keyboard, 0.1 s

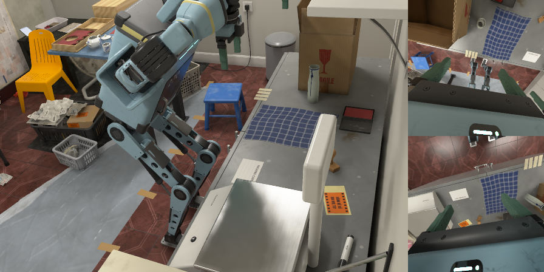R 21 574 1188, 0 100 0, 39 0 92, 110. L 251 502 1456, 0 100 0, -39 0 -92, 110. Base. Camera 921, -7 59 80, 99 12 0

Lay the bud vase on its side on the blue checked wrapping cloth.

B 3 -12 1.9
